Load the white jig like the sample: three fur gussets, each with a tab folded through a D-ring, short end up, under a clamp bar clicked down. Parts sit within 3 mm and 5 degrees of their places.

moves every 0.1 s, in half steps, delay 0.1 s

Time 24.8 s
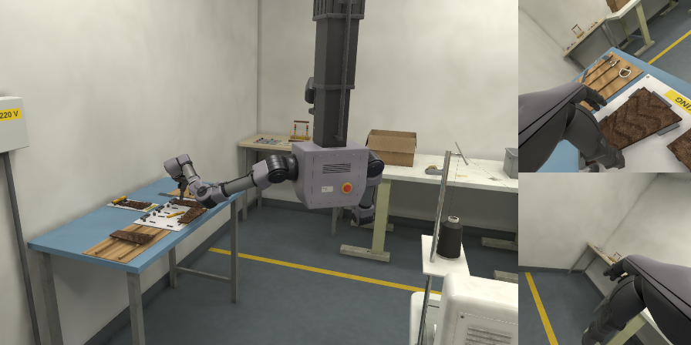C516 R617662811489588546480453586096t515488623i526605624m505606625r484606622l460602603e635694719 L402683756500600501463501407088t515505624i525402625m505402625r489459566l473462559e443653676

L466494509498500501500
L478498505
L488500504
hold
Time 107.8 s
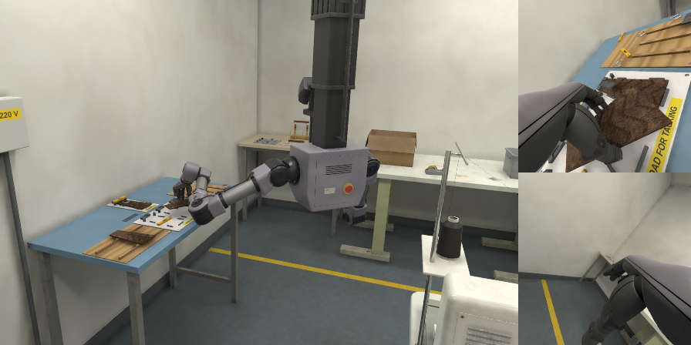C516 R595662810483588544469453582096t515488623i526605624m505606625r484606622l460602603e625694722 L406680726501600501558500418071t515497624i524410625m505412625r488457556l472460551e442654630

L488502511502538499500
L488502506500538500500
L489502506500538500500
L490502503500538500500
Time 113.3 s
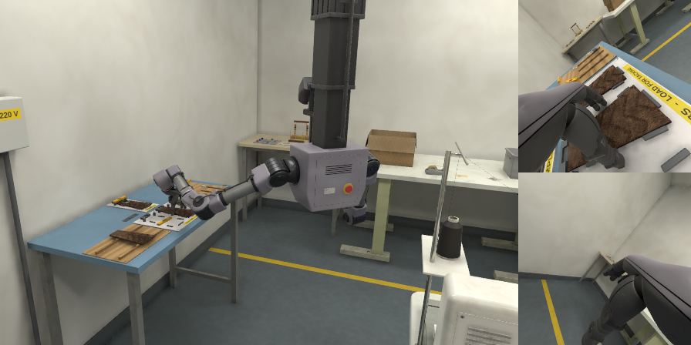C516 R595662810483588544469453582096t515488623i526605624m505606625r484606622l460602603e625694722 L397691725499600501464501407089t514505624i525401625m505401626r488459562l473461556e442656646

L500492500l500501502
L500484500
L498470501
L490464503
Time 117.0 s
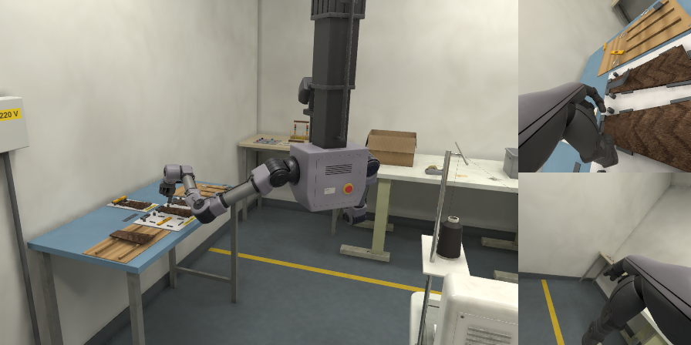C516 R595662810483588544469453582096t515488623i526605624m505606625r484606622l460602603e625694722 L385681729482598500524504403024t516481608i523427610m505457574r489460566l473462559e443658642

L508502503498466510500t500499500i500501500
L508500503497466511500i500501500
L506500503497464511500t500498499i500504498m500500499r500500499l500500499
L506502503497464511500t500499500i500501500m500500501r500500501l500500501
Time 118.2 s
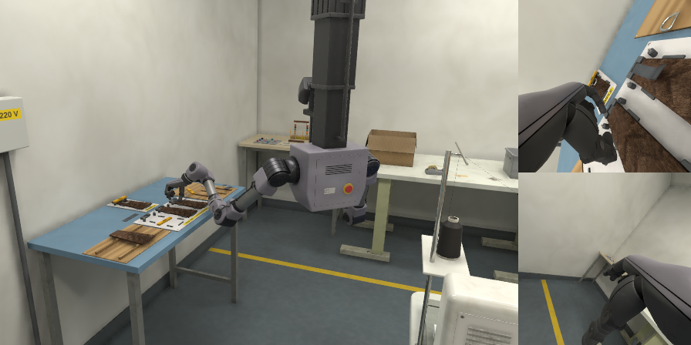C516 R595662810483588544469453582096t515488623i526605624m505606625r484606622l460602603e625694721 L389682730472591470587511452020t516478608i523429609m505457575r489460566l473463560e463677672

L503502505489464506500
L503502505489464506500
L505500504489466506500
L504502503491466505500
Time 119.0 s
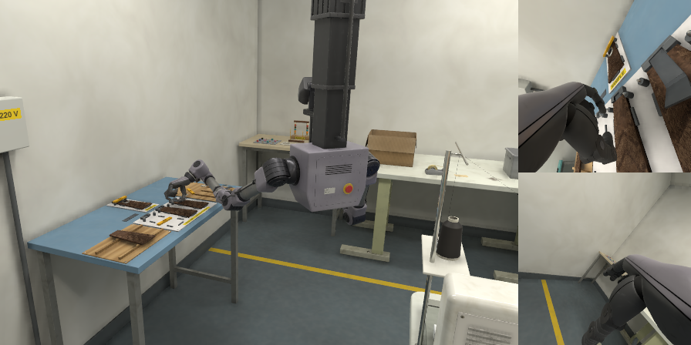C516 R595662810483588544469453582096t515488623i526605624m505606625r484606622l460602603e625694721 L391682731490584446599513501020t516478608i523429609m505457575r489460566l473463560e470667696

L503500501494478501500
L500502500494484501500
L498500501496490500500
hold
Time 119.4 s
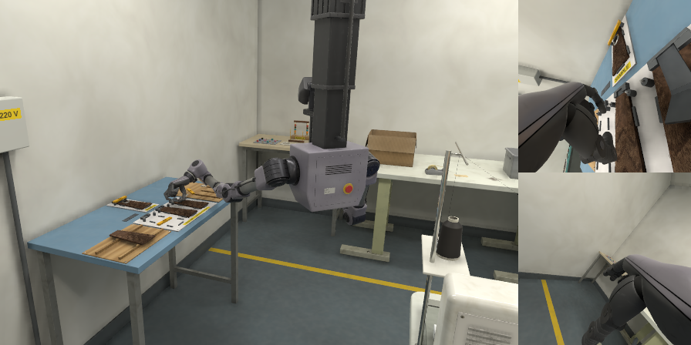C516 R595662810483588544469453582096t515488623i526605624m505606625r484606622l460602603e625694721 L392682731497580441598515515020t516478608i523429609m505457575r489460566l473463560e470659702

L500500500500498500500
hold
hold
B501499499
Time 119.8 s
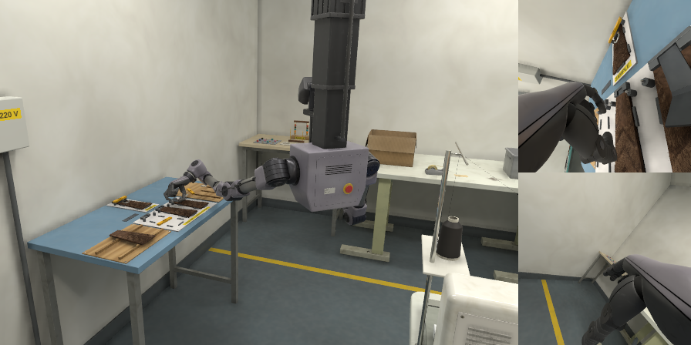C516 R595662810483588544469453582096t515488623i526605624m505606625r484606622l460602603e625694721 L392682731498580440597515517020t516478608i523429609m505457575r489460566l473463560e469657704

B508494489
B519485473
B529477457
B534473451
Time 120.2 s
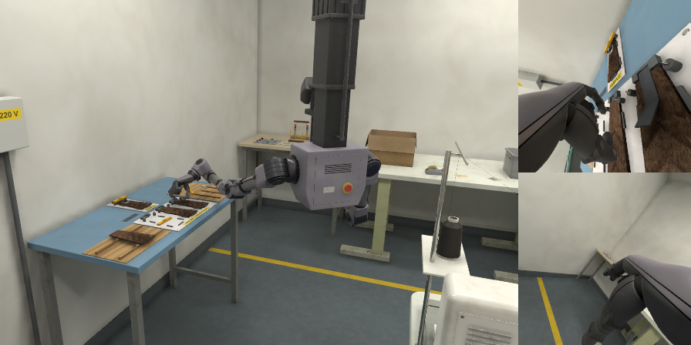C516 R605663814486588545473453584096t515488623i526605624m505606625r484606622l460602603e629695724 L397682746495580440598515511020t516478608i523429609m505457575r489460566l473463560e473658712

B532474455
B524481467
B511492484
B509495487
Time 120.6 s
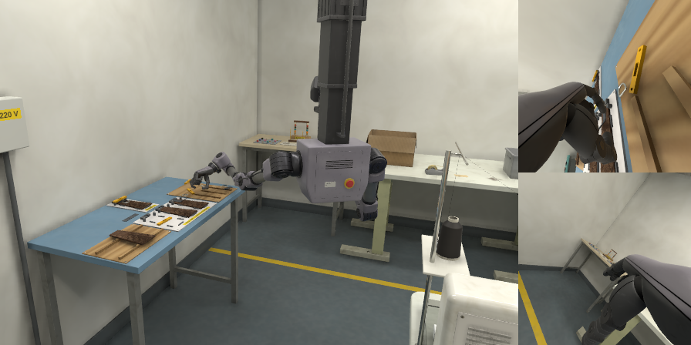C516 R631661826491588547483453586096t515488623i526605624m505606625r484606622l460602603e643694732 L417682784488580442599514499020t516478608i523429609m505457575r489460566l473463560e487657741

B519490475
B533482459
L515500519 B539478451
B537479454
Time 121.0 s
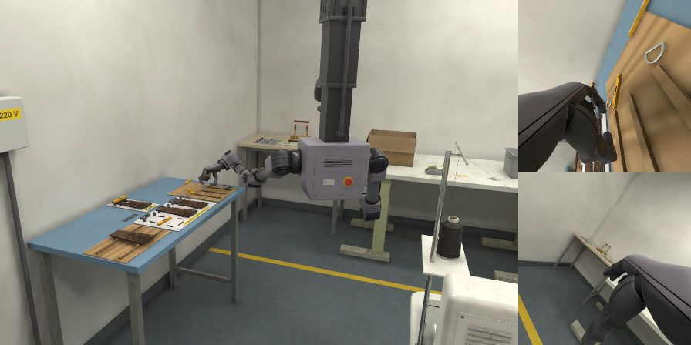C516 R646662831495588547492453588096t515488623i526605624m505606625r484606622l460602603e650695736 L429682808483580443598515490020t516478608i523429609m505457575r489460566l473463560e495658757

B526486468
B512494485
hold
hold
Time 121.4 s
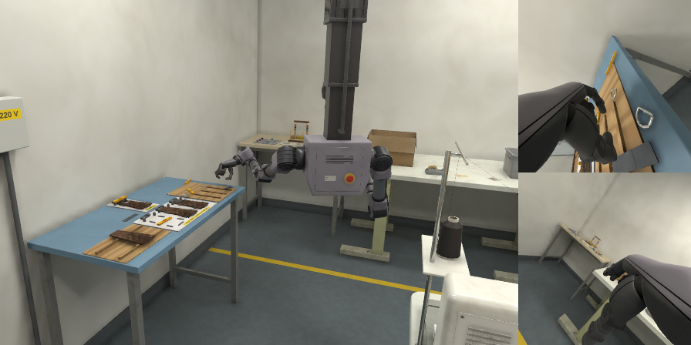C516 R663662836499588547499453588096t515488623i526605624m505606625r484606622l460602603e660694742 L445682831478580445597515482020t516478608i523429609m505457575r489460566l473463560e508658778

hold
hold
hold
hold
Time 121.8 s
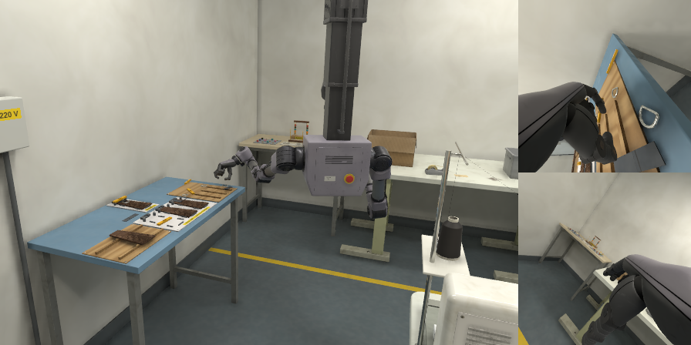C516 R662662835499588547498453588096t515488623i526605624m505606625r484606622l460602603e660694742 L444682830478580445597514483020t516478608i523429609m505457575r489460566l473463560e507658777

hold
L515512494
L533524490
L546536485501502502500
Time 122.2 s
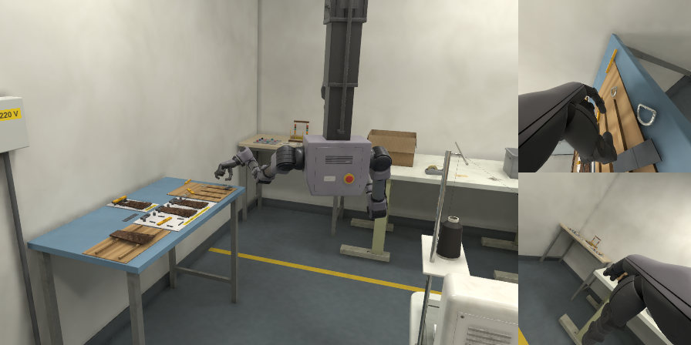C516 R662662835499588547498453588096t515488623i526605624m505606625r484606622l460602603e660694742 L446684829478580445597515483020t516478608i523429609m505457575r489460566l473463560e508659777

L548538484503502501500
L536536488
L521530493
L510524497
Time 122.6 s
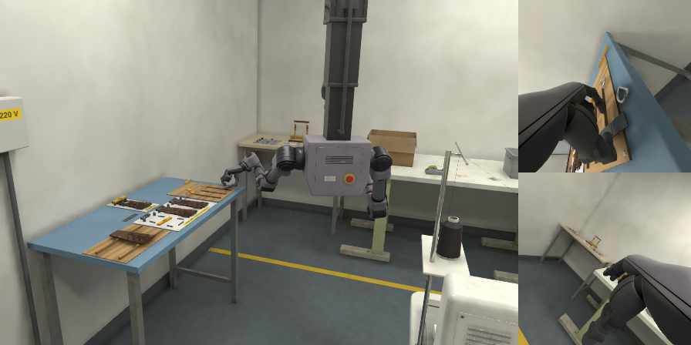C516 R662662835499588547498453588096t515488623i526605624m505606625r484606622l460602603e660694742 L455692826477581446597515482020t516478608i523429609m505457575r489460566l473463560e513669771

L502518499
L500510500
L500506500
Lt501501501
Lt502501501
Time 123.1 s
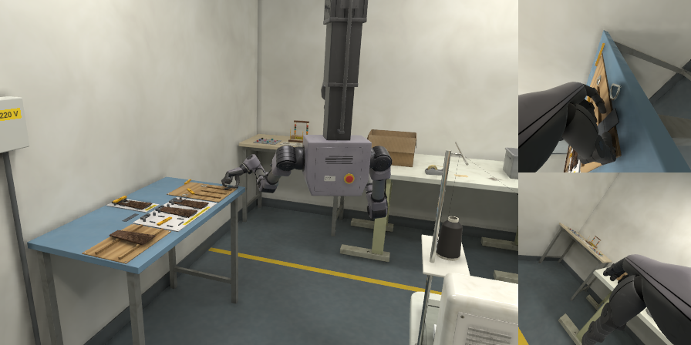C516 R662662835499588547498453588096t515488623i526605624m505606625r484606622l460602603e660694742 L456694826478581446597515482020t514478608i523429609m505457575r489460566l473463560e514670771

Lt502499501i500501500
Lt502495501i500505501
hold
Li500505500
Li499506499
hold
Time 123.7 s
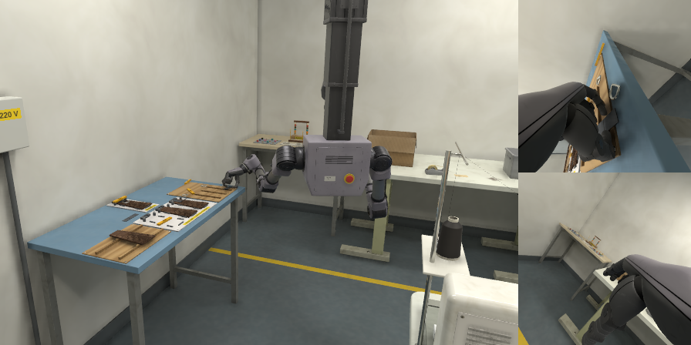C516 R662662835499588547498453588096t515488623i526605624m505606625r484606622l460602603e660694742 L456694826478581446597515482014t514474608i523434610m505457575r489460566l473463560e514670771

Lt501498500i499505500
Lt501497500i499505500
Lt501501500i500500501
Lt502499499i500502499m500500499r500500499l500500499
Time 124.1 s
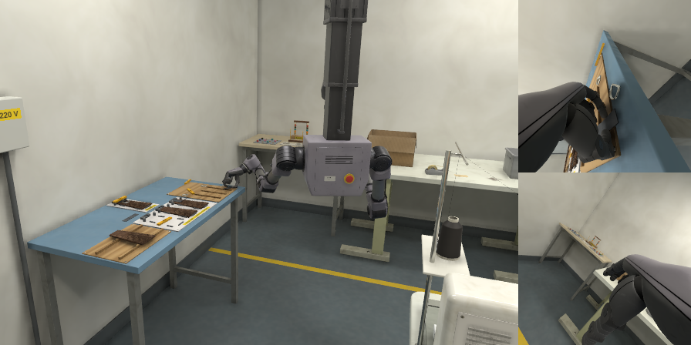C516 R662662835499588547498453588096t515488623i526605624m505606625r484606622l460602603e660694742 L456694826478581446597515482010t514473608i522439610m505457575r489460566l473463560e514670771

Lt502496498i500503497m500500497r500500497l500500497
Li500503498
Lt502495499i500506498m500500497r500500497l500500497
L499502498m500500497r500500497l500500498
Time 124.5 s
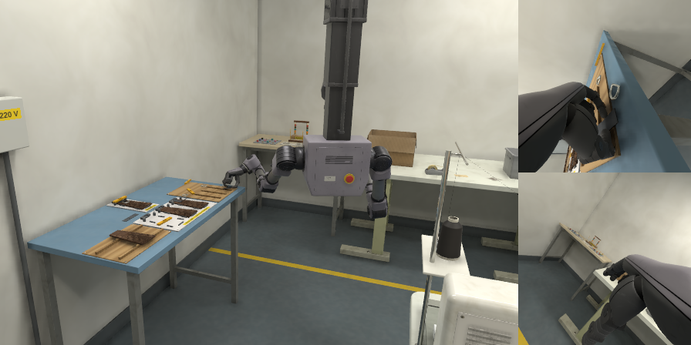C516 R662662835499588547498453588096t515488623i526605624m505606625r484606622l460602603e660694742 L456695826477581446597515482010t514473608i522439609m505457572r489460564l473462557e514670771

L499500498
L499498498m500500497r500500497l500500498
L499496498
Lt501497499i500504498m500500497r500499497l500499498
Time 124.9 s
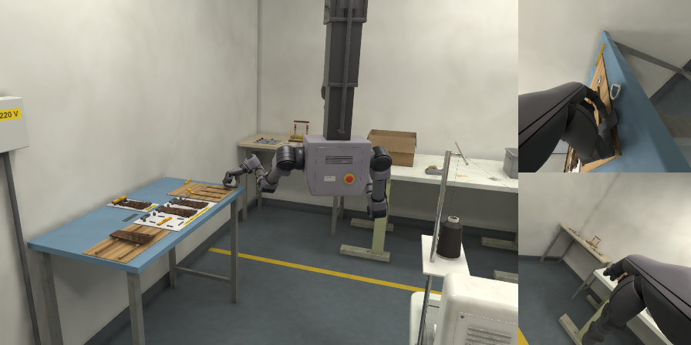C516 R662662835499588547498453588096t515488623i526605624m505606625r484606622l460602603e660694742 L456694826478581446597515482010t515473609i522439610m505456569r489460560l473462555e514670771

L500498500t500498499i500503498m500500497
Lm500499499r500499500l500499499
Ll500499500
L500498500t500497499i500504498m500500502r500500502l500500501
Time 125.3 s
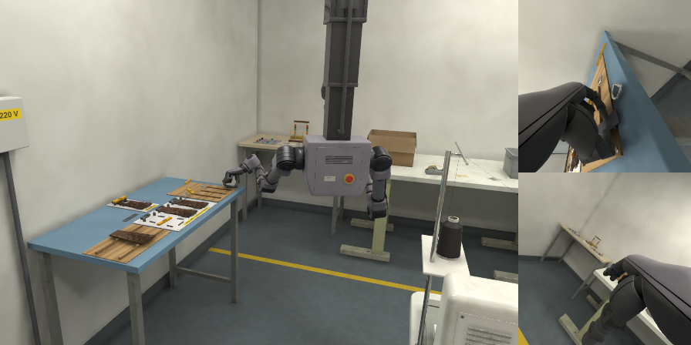C516 R662662835499588547498453588096t515488623i526605624m505606625r484606622l460602603e660694742 L456694826477581446597515482010t515473609i522439610m505456566r488459558l473462553e513670771

L500490500t500494498i499506497m500500499r500499500l500499500
L500480500i499507497m500500498r500499498l500499499
L498462501500502500500t501492498i500508497m500500497l500499498
L498452501500506500500m500499498r500500498
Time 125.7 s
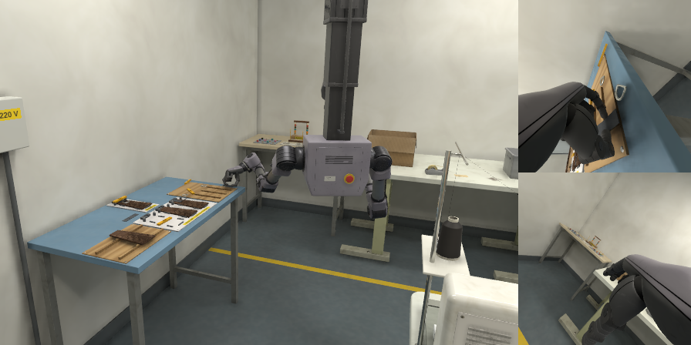C516 R662662835499588547498453588096t515488623i526605624m505606625r484606622l460602603e660694742 L456691826477581446597515482011t514473609i522439610m505456565r488458558l472460553e513670771

L496460500504516498500
L490478498505526497500
L489492497505532497500t501491496i499508495m500500499r500499499l500500499
L489496497507536496500t501490496i499510495
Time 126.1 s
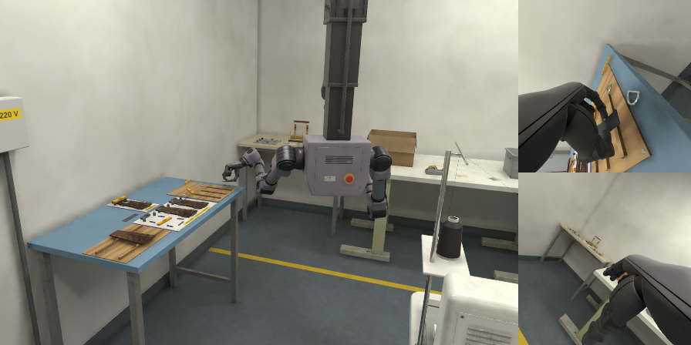C516 R662662835499588547498453588096t515488623i526605624m505606625r484606622l460602603e660694742 L454683826471583452594515468011t514473609i522440610m505455564r488458557l472460552e512672769

L487498498507536496500t502488495i499511494
L486498498506536495500t502487494i499512493
L487498498506534495500t503486494i499513492
L487498498506534495500t503484493i499515491
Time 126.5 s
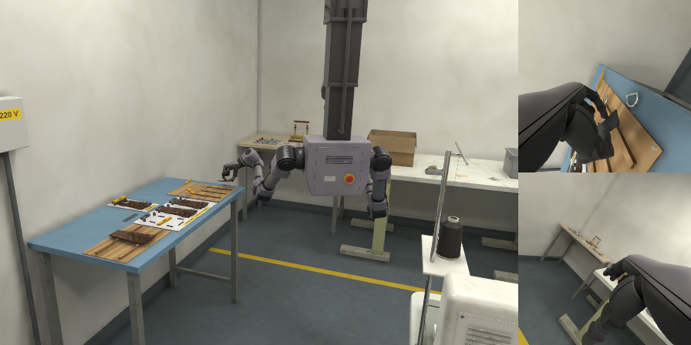C516 R662662835499588547498453588096t515488623i526605624m505606625r484606622l460602603e660694742 L451683826463586466582513445011t514473609i522440610m505455563r488457556l472460551e507679760

L487498498503534494500
L486498498503536494500
L486498498505536493500
L486498498505536493500t503486494i499514492
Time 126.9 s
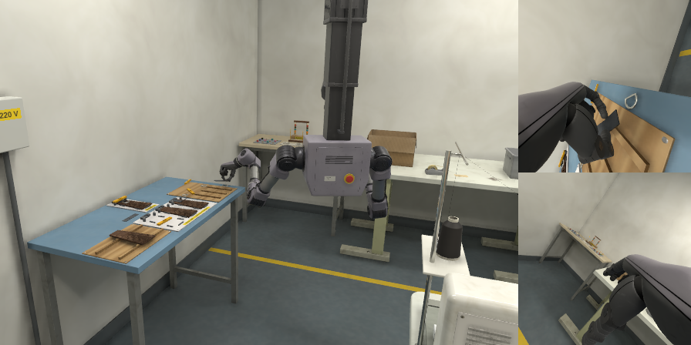C516 R662662835499588547498453588096t515488623i526605624m505606625r484606622l460602603e660694742 L448683826459589479565512425011t514473609i522440610m505455563r488457556l472460551e499682751

L486498498503534494500t503487495i499512493
L486496498503534492500t503489495i499511494
L486496498503536492500t503487495i499512493
L484498499503536492500t503486494i499513492
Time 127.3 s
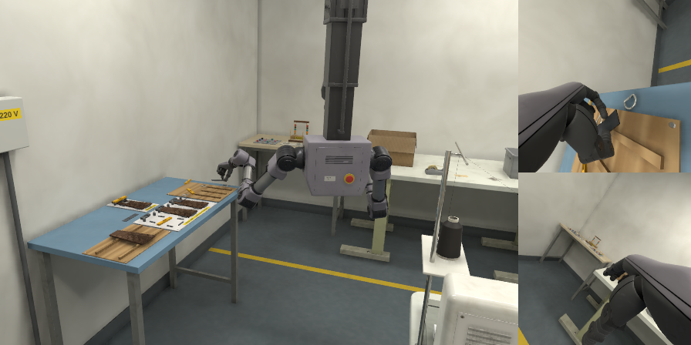C516 R662662835499588547498453588096t515488623i526605624m505606625r484606622l460602603e660694742 L445682827460591492543511411011t514473609i522440610m505455563r488457556l472460551e486680740

L484498499502534490500t503484493i499515491
L486498498500534491500
L486498498500534491500
L484498499500536491500
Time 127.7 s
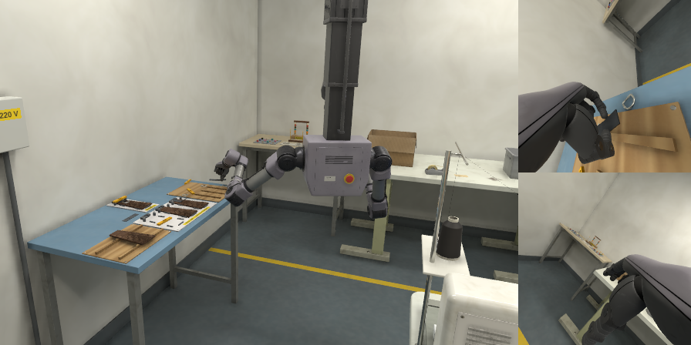C516 R662662835499588547498453588096t515488623i526605624m505606625r484606622l460602603e660694742 L442682827464593502519509402011t514473609i522440610m505455563r488457556l472460551e472672729

L483498498500534491500
L484498499500532491500
L487498500499528494500
L489498501499522494500
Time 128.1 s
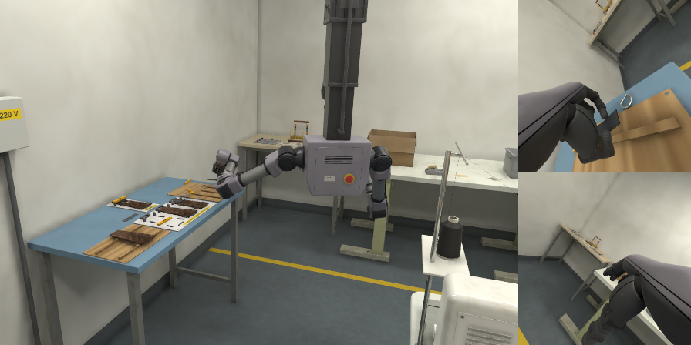C516 R662662835499588547498453588096t515488623i526605624m505606625r484606622l460602603e660694742 L439682827471595509495508400011t514473609i522440610m505455563r488457556l472460551e460659721

L491498500500516496500t502486494i499513492
L494498501501512497500t501491496i499509495l500499499
Lt502492497i500508496
hold
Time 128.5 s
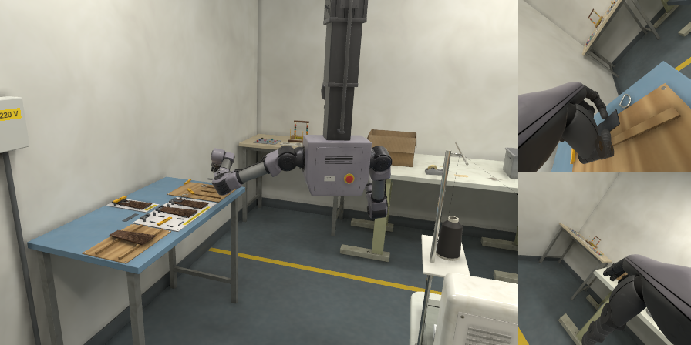C516 R662662835499588547498453588096t515488623i526605624m505606625r484606622l460602603e660694742 L438681827474596512484508402011t514473609i522440610m505455563r488457556l472460551e457654719

L500500500
hold
hold
hold
B496502502
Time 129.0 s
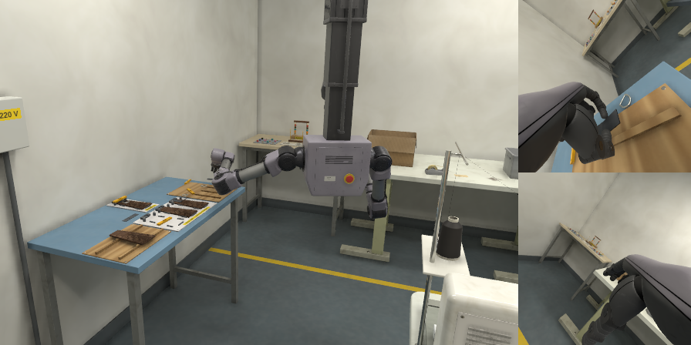C516 R662662835499588547498453588096t515488623i526605624m505606625r484606622l460602603e660694742 L438681827475596512483508402011t515473609i522440610m505455563r488457556l472459550e457653719

B485507507
B471513514
B460518520
B453521523
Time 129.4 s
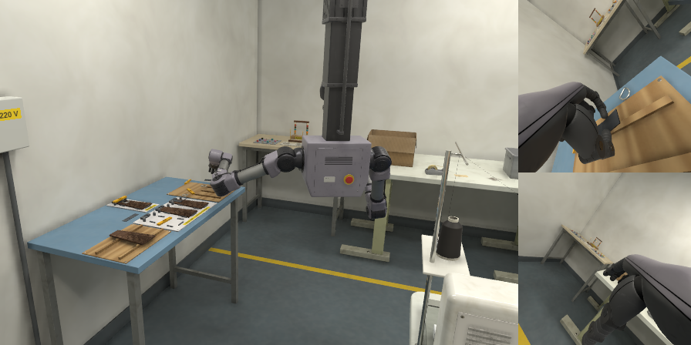C516 R657661832498588547496453588096t515488623i526605624m505606625r484606622l460602603e656694737 L433681819475596512486508401011t515473609i522440610m505455563r488457556l472459550e453653710

B452522524
B458519521
B469514515
B484507508
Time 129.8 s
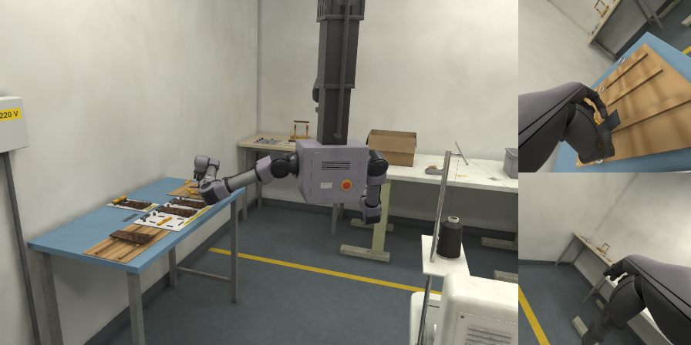C516 R638662814495588547491453588096t515488623i526605624m505606625r484606622l460602603e645694721 L416681785474596510492508401011t515473609i522440610m505455563r488457556l472459550e444653680

B492504504
B487508507
B473516514
B460523521
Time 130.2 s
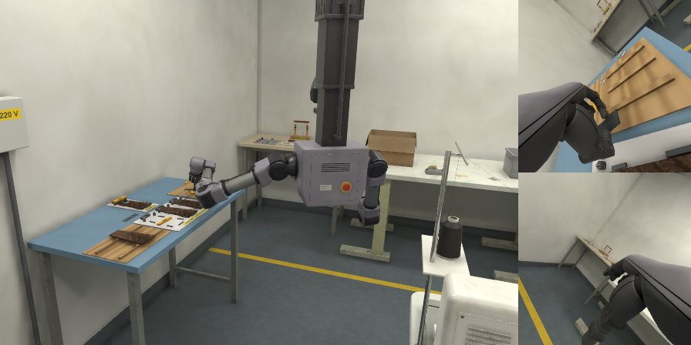C516 R633661811494588547488452587096t515488623i526605624m505606625r484606622l460602603e641694716 L412681777474596510495509401011t515473609i522440610m505455563r488457556l472459550e442653670

B454526524
B455526523
B461523520
B473516514
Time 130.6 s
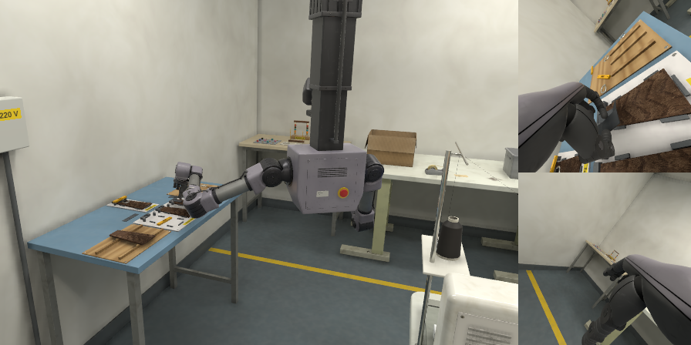C516 R614662792491588546483453587096t515488623i526605624m505606625r484606622l460602603e629694700 L396681743473596507501508400011t515473609i522440610m505455563r488457556l472459550e434653641

B486508507
hold
hold
hold
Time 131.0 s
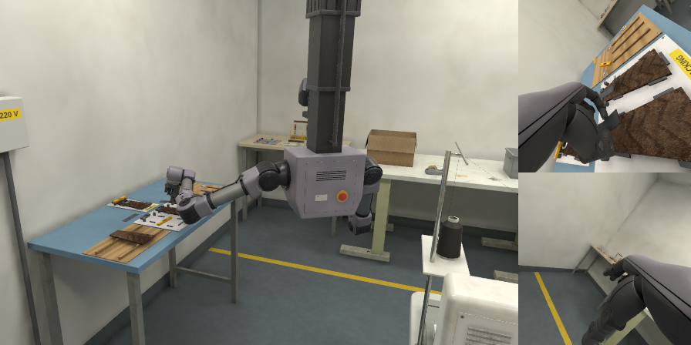C516 R608662785490588546480453586096t515488623i526605624m505606625r484606622l460602603e625695693 L390681730473596507504508400011t515473609i522440610m505455563r488457556l472459550e431653629

Lt500492497l500500501
hold
hold
hold
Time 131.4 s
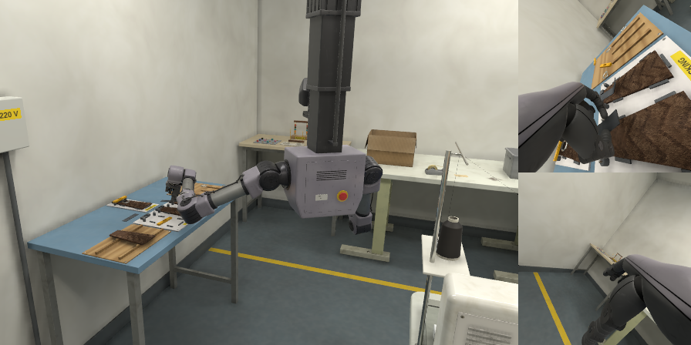C516 R608662785490588546480453586096t515488623i526605624m505606625r484606622l460602603e625694694 L390681731473596507504508400011t514473609i522440610m505455563r488457556l472459551e431653629

hold
hold
L500514500499498494500
L503528501498498488500
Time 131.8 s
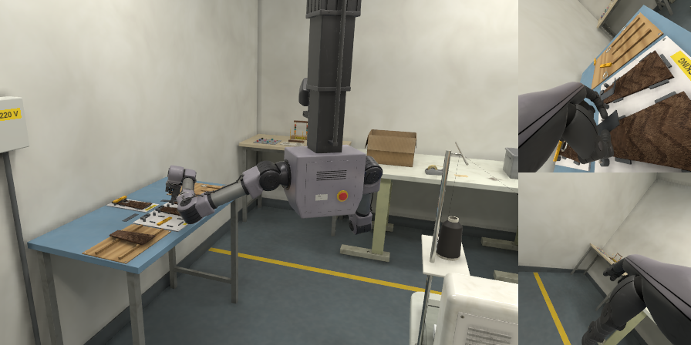C516 R608662786490588546480453586096t515488623i526605624m505606625r484606622l460602603e625694694 L390681731473596507504508400011t513473609i522440610m505455563r488457556l472459551e431653629

L503534501498498488500
L500536500498496488500
L500530500
L498522501
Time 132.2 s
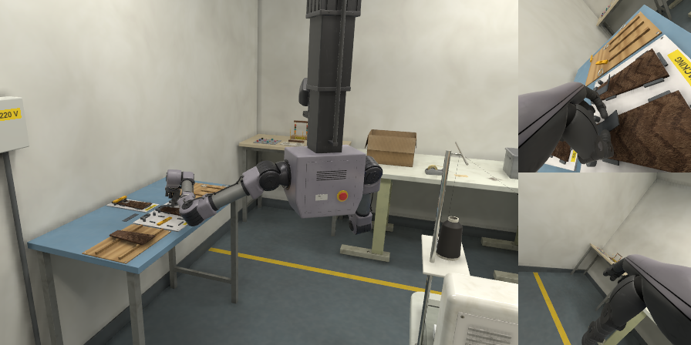C516 R608662786490588546480453586096t515488623i526605624m505606625r484606622l460602603e625694694 L391688731482598505507506400011t513473609i522440610m505455563r488457556l472459551e433657632

L495514503500500500500
L494510505
L495504507
L497502508
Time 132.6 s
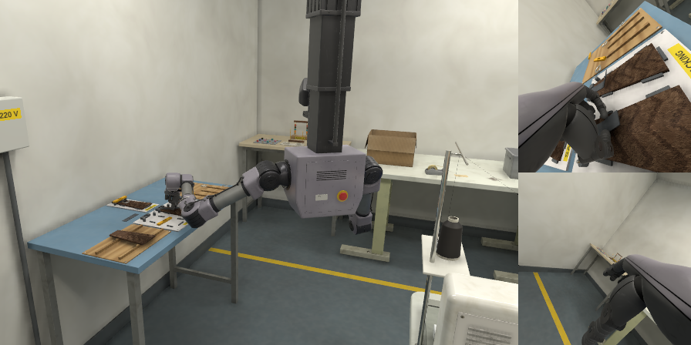C516 R608662786490588546480453586096t515488623i526605624m505606625r484606622l460602603e625694694 L390692732483598505507506400011t513473609i522440610m505455563r488457556l472459551e434660634

L497500508
L497500506500502500500
L496500502500506500500
L497498499500508500500
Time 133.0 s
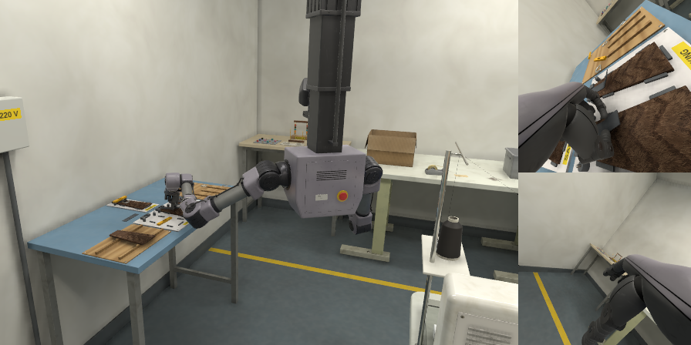C516 R608662786490588546480453586096t515488623i526605624m505606625r484606622l460602603e625694694 L390692734483598505507506400011t514473609i522440610m505455563r488457556l472459551e435661637

L495498496500508500500
L495500496500506500500
L495500496500506500500
L495500496500508500500
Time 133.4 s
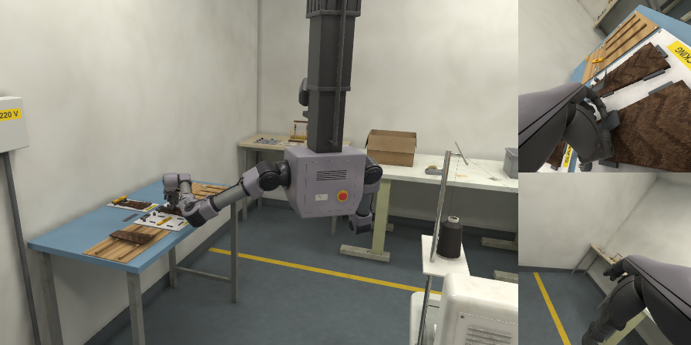C516 R608662786490588546480453586096t515488623i526605624m505606625r484606622l460602603e625694694 L389692733483598505501506400011t514473609i522440610m505455563r488457556l472459551e434660636

L495500496500510500500
L495498496500510500500
L495500496500510500500
L495500494500510500500t502492497
